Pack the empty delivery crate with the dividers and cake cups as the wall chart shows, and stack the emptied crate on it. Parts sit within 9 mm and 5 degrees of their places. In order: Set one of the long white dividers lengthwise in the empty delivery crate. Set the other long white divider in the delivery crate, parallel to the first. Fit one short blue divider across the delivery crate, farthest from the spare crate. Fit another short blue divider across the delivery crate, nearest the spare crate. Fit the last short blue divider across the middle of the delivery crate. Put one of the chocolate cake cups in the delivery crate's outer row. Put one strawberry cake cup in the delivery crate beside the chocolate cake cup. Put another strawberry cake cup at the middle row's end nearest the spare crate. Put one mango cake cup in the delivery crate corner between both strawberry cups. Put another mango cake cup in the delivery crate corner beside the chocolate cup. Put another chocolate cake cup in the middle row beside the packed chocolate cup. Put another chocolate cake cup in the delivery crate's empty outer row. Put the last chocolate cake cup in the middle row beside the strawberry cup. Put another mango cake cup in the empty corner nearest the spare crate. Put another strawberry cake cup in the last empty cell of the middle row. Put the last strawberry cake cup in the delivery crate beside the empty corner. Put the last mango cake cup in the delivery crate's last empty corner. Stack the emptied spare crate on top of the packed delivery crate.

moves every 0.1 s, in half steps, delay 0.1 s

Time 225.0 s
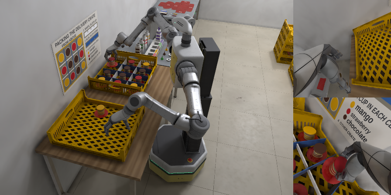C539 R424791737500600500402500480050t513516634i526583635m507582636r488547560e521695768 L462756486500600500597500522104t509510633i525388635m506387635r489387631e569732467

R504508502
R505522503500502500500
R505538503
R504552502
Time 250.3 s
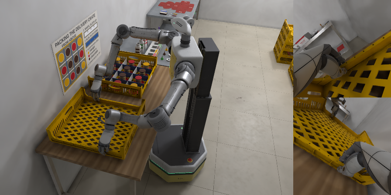C539 R410804614497599490473490404006t516537634i525559636m506559635r489544567e462697692 L439804487497599490527511596006t517461634i526439635m506439635r489456565e522725476

R531394508t503528488r500500497 L525394504t502473488r500499497e518446487
R541400507t502528488r500501497 L535400504500502500500t502473488r500499497e528442483
R552412508t502527489r500501497 L546408504t502473489
R566426508500502500500t502527489r500501497 L559424507t502473489r500499499
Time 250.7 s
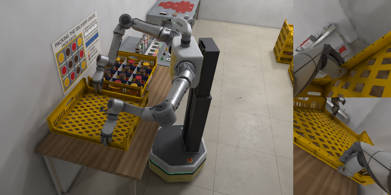C539 R418784615497599490473489404006t516537634i525559636m506559635r489545563e467680699 L446784488497599490528511595006t517461634i525439635m506439635r489455561e529712473

R574444512t502527489r500501498 L565442507t502473489r500498499
R566468511t502527489 L556464506t502473489
R546486507t502527489r500501499 L541480504t502473489i499511496
R524496503t502527489 L523492501500500497500t502472488
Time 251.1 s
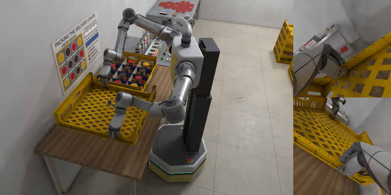C539 R430776617496599490472489405006t516537634i525559636m506559635r489546561e471680712 L457776489497599490528511595006t517462634i525439635m506439635r489453560e538706470

Rt502527489 Lt501472488
Rt501527489 L503496500500500500500t501472488
Rt501527489 Lt501472488
Rt501527489 Lt501472488
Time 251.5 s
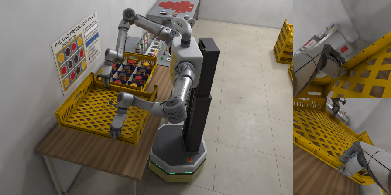C539 R431777617497599490472490405006t516537634i525559636m506559635r489546560e471680712 L458777489497599490529510595006t517461634i526439635m506439635r489453560e539705470

Rt501527489 Lt501472488m500513494
Rt501527489 Lt501472488 B497498494
Rt501527489 Lt501472488 B493495484
Rt501527489 Lt501472488 B488492472
